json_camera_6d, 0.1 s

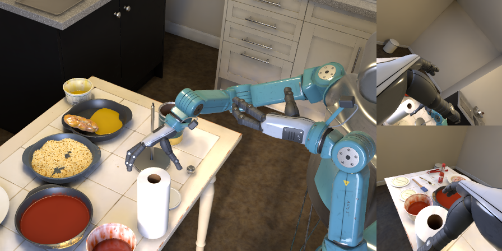R -100 129 1441, -2 99 15, -100 0 -10, 96, tips 14 -27 114, 21 118 116, 4 120 116. L 159 -59 1049, -28 -63 73, 96 -23 18, 96, tips 15 12 123, 21 -106 124, 4 -106 125. Camera 2040, 6 -77 -64
{"right": {"position": [-0.100, 0.129, 1.441], "rotation": [0.098, 0.155, -0.983, -0.995, 0.000, -0.100], "gripper": 0.096, "thumb": [0.014, -0.027, 0.114], "index": [0.021, 0.118, 0.116], "middle": [0.004, 0.120, 0.116]}, "left": {"position": [0.159, -0.059, 1.049], "rotation": [-0.055, -0.746, -0.664, 0.957, -0.229, 0.178], "gripper": 0.096, "thumb": [0.015, 0.012, 0.123], "index": [0.021, -0.106, 0.124], "middle": [0.004, -0.106, 0.125]}}

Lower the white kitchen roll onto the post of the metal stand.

{"right": {"position": [-0.100, 0.129, 1.441], "rotation": [0.099, 0.155, -0.983, -0.995, 0.000, -0.100], "gripper": 0.096, "thumb": [0.015, -0.027, 0.114], "index": [0.021, 0.121, 0.115], "middle": [0.004, 0.121, 0.116]}, "left": {"position": [0.159, -0.059, 1.049], "rotation": [-0.055, -0.746, -0.664, 0.957, -0.228, 0.178], "gripper": 0.096, "thumb": [0.015, 0.012, 0.123], "index": [0.021, -0.106, 0.124], "middle": [0.004, -0.106, 0.125]}}
